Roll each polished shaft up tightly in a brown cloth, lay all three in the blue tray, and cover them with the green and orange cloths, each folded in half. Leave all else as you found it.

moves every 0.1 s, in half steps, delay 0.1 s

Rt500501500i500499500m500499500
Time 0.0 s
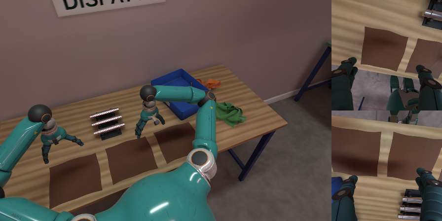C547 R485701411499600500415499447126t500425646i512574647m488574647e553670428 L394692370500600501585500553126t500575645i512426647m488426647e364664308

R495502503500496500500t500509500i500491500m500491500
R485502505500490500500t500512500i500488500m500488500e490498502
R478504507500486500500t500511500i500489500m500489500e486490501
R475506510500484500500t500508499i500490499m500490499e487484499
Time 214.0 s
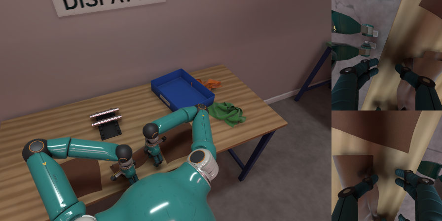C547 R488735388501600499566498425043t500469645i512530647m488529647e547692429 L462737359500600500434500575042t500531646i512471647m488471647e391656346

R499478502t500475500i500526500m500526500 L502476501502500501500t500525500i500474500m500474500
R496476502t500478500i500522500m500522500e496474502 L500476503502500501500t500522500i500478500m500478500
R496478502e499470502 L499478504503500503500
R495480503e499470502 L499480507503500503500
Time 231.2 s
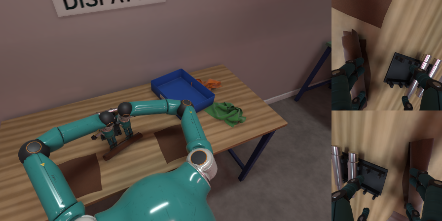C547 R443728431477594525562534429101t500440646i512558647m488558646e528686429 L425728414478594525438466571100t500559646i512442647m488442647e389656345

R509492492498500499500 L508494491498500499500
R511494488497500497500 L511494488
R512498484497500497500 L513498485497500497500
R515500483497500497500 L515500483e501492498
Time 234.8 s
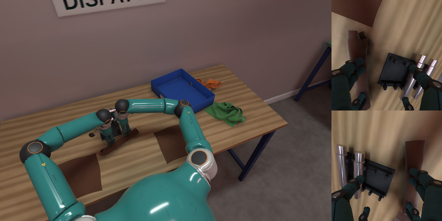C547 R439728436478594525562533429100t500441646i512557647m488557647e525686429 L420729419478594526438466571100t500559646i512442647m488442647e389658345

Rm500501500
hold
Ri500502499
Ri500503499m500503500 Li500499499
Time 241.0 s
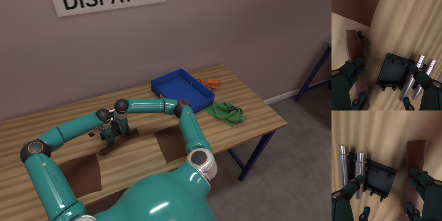C547 R438728436477594526562535430101t500440646i512558646m488558647e524686429 L420729420477594526438465571100t500559646i512442646m488442646e389658345

Ri500502500
hold
hold
hold
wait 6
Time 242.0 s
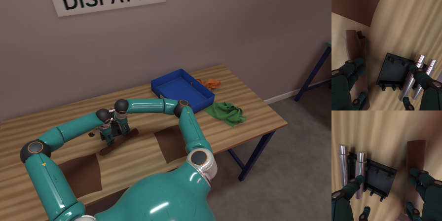C547 R438728436477594526562535430101t500440646i512558646m488558647e524686429 L420729420477594526438465571100t500559646i512442646m488442647e389658345

hold
Rm500502500
hold
hold
Ri500501501
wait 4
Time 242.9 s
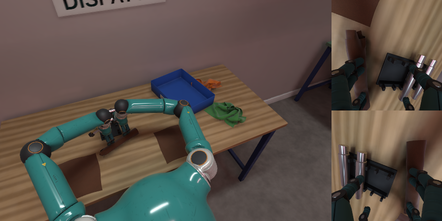C547 R438728436477594526562535430100t500441646i512557647m488558647e524686429 L420729420477594526438465571100t500559646i512442646m488442647e389658345

hold
Ri500503499
hold
Rt500502500i500502499m500501500 Lt500499500i500502500m500501500
R502502501t500510500i500492500m500491500 L500494500t500490500i500511500m500509500
R502494501t500512500i500489500m500489500 L500486500t500488500i500513500m500511500
R502484501t500510500i500488500m500489500 L500478500i500513500m500511500
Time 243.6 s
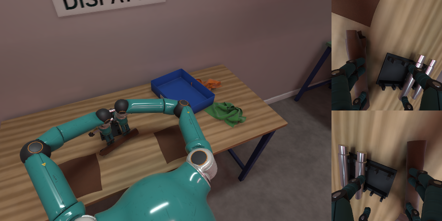C547 R438727437477594526562535430087t500448646i512552647m488552647e525686429 L420728420477594526438465571085t500552646i512450646m488449647e389657345

R501478498t500506500i500488500m500489500 L500476500t500494500i500512500m500511500
R500480500500502500500t500504500i500488500m500488500 L499480502500502500500i500512500m500512500
R500482500500504500500t500504500i500488500m500488500 L500484503500504500500t500496500i500512500m500512500
R503484503501506498500t500506500i500489500m500489500 L498488509498508499500t500493500i500505500m500511500
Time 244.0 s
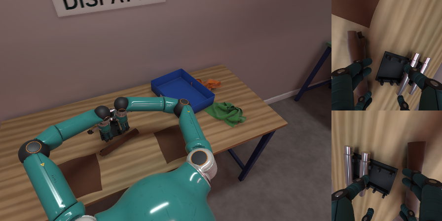C547 R438723436478594527561535429067t500454646i512538647m488538647e524684429 L420723420478594527439465572066t500546646i512464646m488462647e389655344

R508484507503506500500t500508500i500495500m500495500 L497490516498510496500t500492500i500505500m500505500
R514484512503508500500t500511500i500496500m500495500 L494492524498512496500t500489500m500504500
R521486516504510498500t500505499i500495499m500495499 L493492532498512496500t500499500i500503500
R525488520504510498500t500501500i500499500m500499500 L494492537498512496500t500499500i500501500m500501500
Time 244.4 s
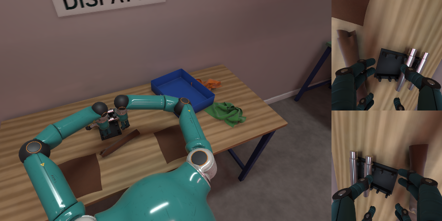C547 R441719439480593530557536426050t500464646i512532647m488531647e525682429 L419721425483595527445468577051t500536646i512468646m488468647e390656345

R528488522504510498500t500503500i500498500m500498500 L494494543500514497500t500498499m500501499
R528490522504510498500t500514497i500491498m500491498 L494496543498514499500t500493499i500503500m500503499
R527490524504510498500t500504500i500501500m500501500 L494498540497512497500t500495500i500501500m500501500
R526492522503510500500i500502500m500502500 L495498536498510496500t500498500i500502500m500502500
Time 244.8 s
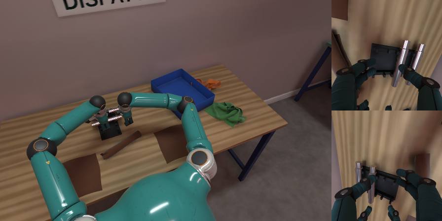C547 R447717444483592534552538423037t500472644i512526646m488526646e530680430 L418720434487596527452471583046t500533645i512470646m488470646e394659350

R524492521502510501500i500505501 L496502531498510499500t500499500i500499500m500499500
R523492520502510501500 L498506530499508502500
R520492520502510504500 L499510528499506502500m500499500
R518494519502510504500 L499512528499506502500
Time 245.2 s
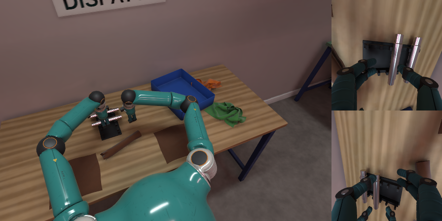C547 R452715448484592537545540420045t500468645i512531646m488530646e534679430 L417721441489596526457472586046t500532645i512469646m488469646e400663354

R517494517502508504500 L499514526499506502500
R515494519502508504500 L499514523500506500500
R513496519502508504500 L500514521502504501500
R512498516502508504500 L500514518500504503500
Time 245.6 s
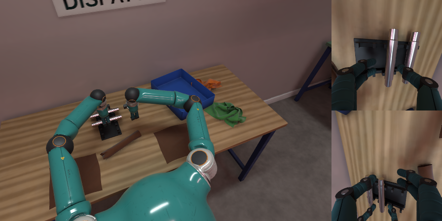C547 R456714452484591539539542418045t500468645i512531647m488531646e538679430 L417724446490596526461472588046t500532645i512469646m488469646e405666358

R511498515502506504500 L500514516499504502500
L499510510
R503500503
hold
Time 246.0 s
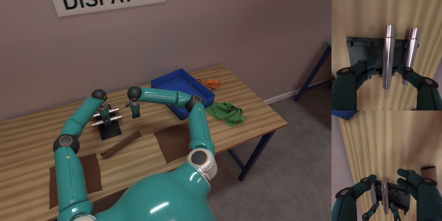C547 R457714454483590540536543417045t500468645i512531647m488531646e539679430 L417726448489596525462473589046t500532645i512469646m488469646e408668360

R500500500
hold
L502504501
L500508503
L499516504
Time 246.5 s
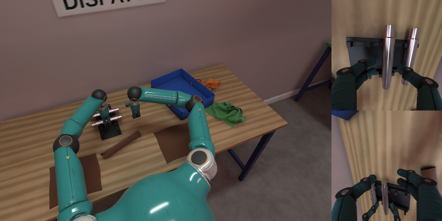C547 R457714454483590540536543417045t500468645i512531647m488531646e539679430 L417726448489596525462473588046t500532645i512469646m488469646e408669360

L498522506
L496524507
L496524507
L498522506
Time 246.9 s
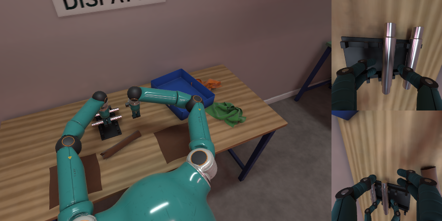C547 R457714454483590540536543417045t500468645i512531647m488531646e539679430 L417731449489596525462473589046t500532645i512469646m488469646e409672361

L499516504
L497508503
hold
hold
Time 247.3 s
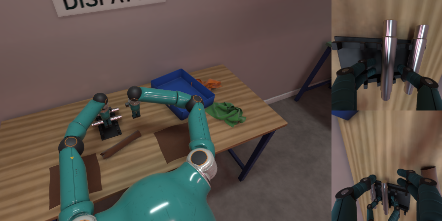C547 R457714454483590540536543417045t500468645i512531647m488531646e539679430 L416734450489596525462473589046t500532645i512469646m488469646e410673361

Lt500499500i500501500m500501500
Lt500495500i500505500m500504500
hold
Lt500495500i500505500m500504500
Lt500496500i500505500m500504500
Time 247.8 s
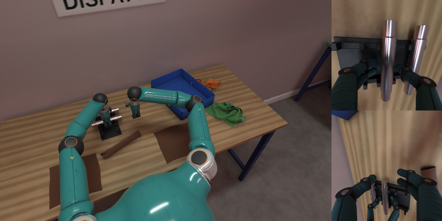C547 R457714454483590540536543417045t500468645i512531647m488531646e539679430 L416734450489596525462473589037t500527645i512473646m488473646e410673361

Lt500496500i500505500m500504500
Lt500496500i500505500m500504500
Lt500496500i500505500m500504500
Lt500501500i500505500m500504500
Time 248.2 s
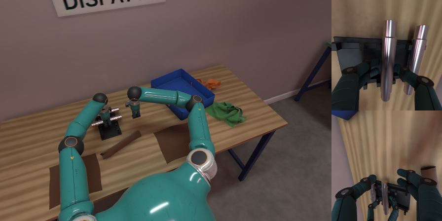C547 R457714454483590540536543417045t500468645i512531647m488531646e539679430 L416734450489596525462472588029t500524646i512479646m488477646e410673361

Li500505500m500504500
Li500499500m500504501
Li500499500m500504501
Lt500499500i500502500m500501500
Lt500487496i500511496m500509496
Lt500476491i500520493m500517493
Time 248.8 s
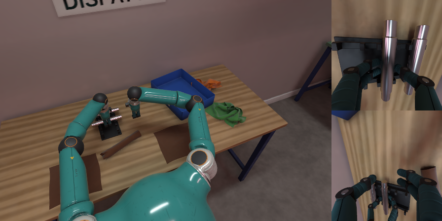C547 R457714454483590540536543417045t500468645i512531647m488531646e539679430 L416734450489596525462473589028t500525646i512480647m488480647e410673361

Lt500471486i500524490m500522490
Lt500472487
Li500524490m500522490
hold
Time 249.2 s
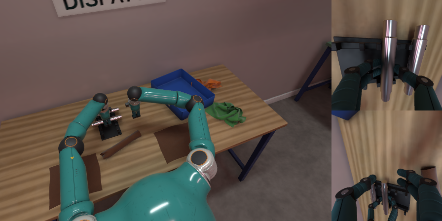C547 R457714454483590540536543417045t500468645i512531647m488531646e539679430 L416734450489596525462473589023t500522644i512482646m488482646e410673362

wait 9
L500494500
L500490500
L501482498
L501474498
L501470498
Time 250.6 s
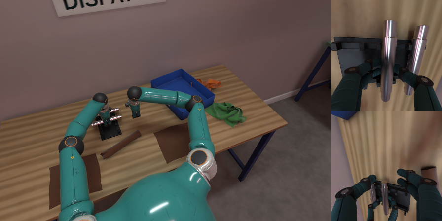C547 R457714454483590540536543417045t500468645i512531647m488531646e539679430 L416733450489596525462473589023t500522645i512482646m488481646e410672361

L501466498
L500466500
L500472500
L501480498
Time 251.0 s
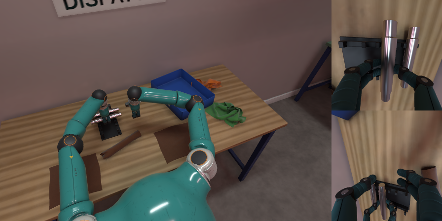C547 R457714454483590540536543417045t500468645i512531647m488531646e539679430 L416728450489596525462473588023t500522645i512482646m488482646e411670361

L501482498
hold
hold
hold
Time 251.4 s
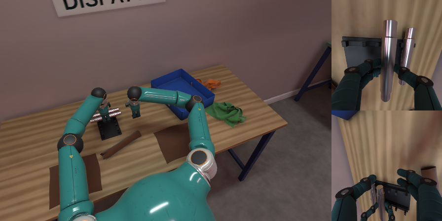C547 R457714454483590540536543417045t500468645i512531647m488531646e539679430 L416725450489596525462473589023t500522645i512482646m488482646e411669361

L496492489
L491490476
L487488467498500499500
L486490464
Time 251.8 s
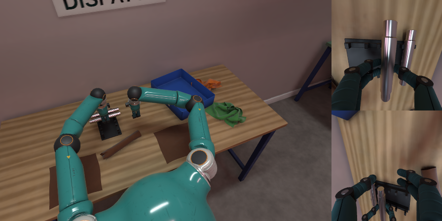C547 R457714454483590540536543417045t500468645i512531647m488531646e539679430 L415725447489596525462473589023t500522645i512482646m488482646e405667358

L488490463496500499500
R500500500 L488490460e463478473
R493500499 L485488457497500497500
R484498500 L483488453497500497500
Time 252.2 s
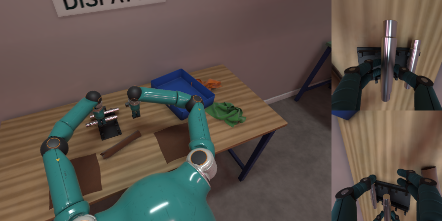C547 R457714455483590540536543417045t500468645i512531647m488531646e539679430 L412724439490597523462475589023t500522645i512482646m488482646e396663352

R477500501 L483490450
R476500503 L483490450496500499500
R476500503502502501500 L484490449
R473500503 L485492447496500499500
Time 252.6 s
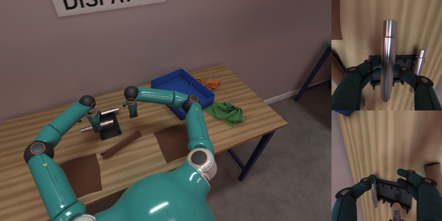C547 R452714455483590540536543417045t500468645i512531647m488531646e534679430 L408723428491597521462478590023t500522645i512482646m488482646e387661344

R470500503502500501500 L484492443496500499500
R468500503 L482494442494500498500
R468502503 L483494440
R466502505503500500500 L483494440494500498500
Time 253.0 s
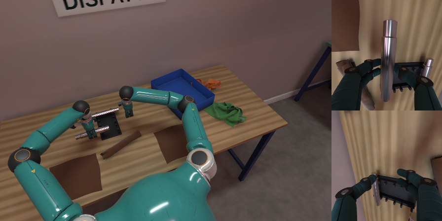C547 R445714456483590540535544417045t500468645i512531647m488531646e527680429 L404723416492598518462481590023t500522645i512482647m488482646e379659335

R466502505 L485496439494502498500
R465502504502500501500 L485498439494502498500
R466502505502500501500 L485500439494500498500
R465502506 L486498437494498498500
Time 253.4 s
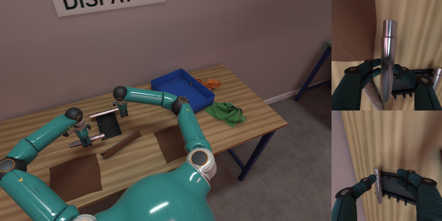C547 R438715457483589541535545418045t500468645i512531647m488531646e520680428 L400723403494599514462485591023t500522645i512482647m488482646e372658325

R465502506502500501500 L488500438494500498500e479492452
R463504505 L488500438494500498500i500525489m500522491e482492454
R465508506502500501500 L489500440494500498500e483492453
R468510506 L491502441494500498500
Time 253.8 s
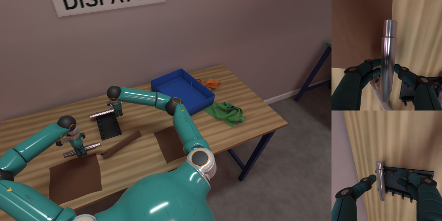C547 R430716459483589542535545418045t500468645i512531647m488531646e512680425 L397724389496599510461489592023t500522645i512482646m488482646e368657314

R465510506 L492502442
R466512505503500500500 L492504445494500498500
R468512506 L494504447494500498500
R469514508502500501500 L494504449494500498500
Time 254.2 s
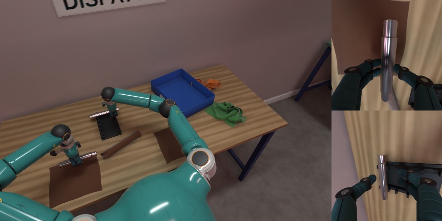C547 R423718460483589543535546418045t500468645i512531647m488531646e506680423 L396726379497600507461492592023t500522645i512482646m488481646e365657307

R471516506 L497506452496500499500
R472514505502500501500 L499508456496500499500
R475514504 L499510459496500499500
R476514506502498501500 L499512462496500499500
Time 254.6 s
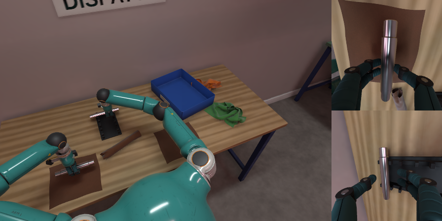C547 R416722462482588543534547418045t500468645i512531647m488531646e498681419 L395729367498600503461496592023t500522645i512482646m488482646e363658297

R478514504 L502514464497500497500
R480512504502500501500 L502516467497500497500
R483510504 L501514472496500499500
R486510504 L501510474
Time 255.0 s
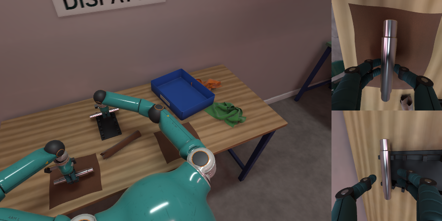C547 R412725463482588543535547419045t500468645i512531647m488531646e494682416 L395733360500600501461499592023t500522645i512482646m488482646e362659293

R492506503 L502502486
L501498496
hold
hold
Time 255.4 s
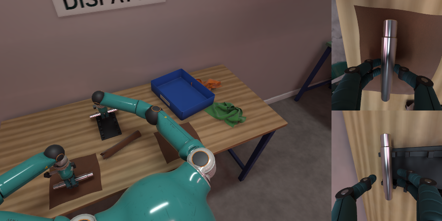C547 R410726463482588544534547419045t500468645i512531647m488531646e491682414 L395735357500600500461500592023t500522645i512482646m488482646e362660291

R500502500 L500496500
R500504500 L500498500
R500508503 L500500500
R498512506 L500502500
R496514507 L500504503
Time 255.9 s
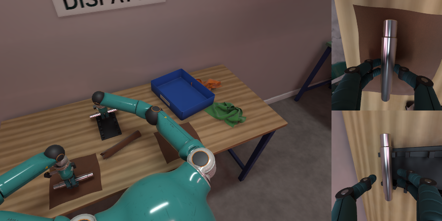C547 R409727464482588544534547419045t500468645i512531647m488531646e490683414 L395736357500600500461500592023t500522645i512482646m488482646e362661291

R498516506 L500506503
R499516507 L499506502e502498504
R498514509 L499506502e502498504
R498512506 L499504502e502498504
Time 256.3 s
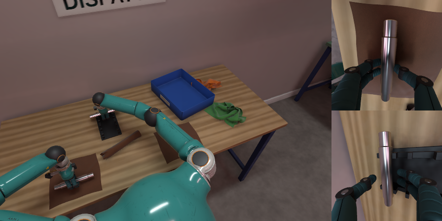C547 R409731465482588544534547419045t500468645i512531647m488531646e489685413 L394739357500600500461500592023t500522645i512482646m488482646e362661293

R498510506 L499504502
R499508504 L500502500
R499508502 L501500498
hold
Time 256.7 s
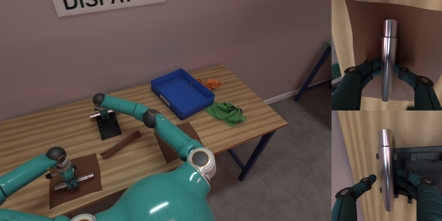C547 R408733466482588544534547419045t500468645i512531647m488531646e488686411 L394740358500600500461500592023t500522645i512482646m488482646e362661293

hold
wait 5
Rt500505500i500495500m500495500 L500502500t500486495i500513495m500511496
Lt500499500i500501500m500501500
Rt500505500i500495500 Lt500501500i500499500m500499500
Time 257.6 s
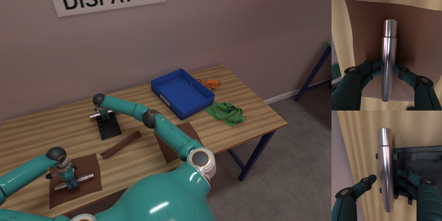C547 R408733467482588544534547419041t500470645i512529647m488529646e487686411 L394740358500600500461500592024t500523645i512482646m488481646e362661293

R500500500t500505500i500495500m500496500 Lt500502500i500497500m500497500
Rt500505500i500495500m500496500 Lt500503500i500496500m500496500
Rt500505500i500495500m500496500 Lt500506500i500491500m500491500
Rt500505500i500495500m500496500 Lt500506500
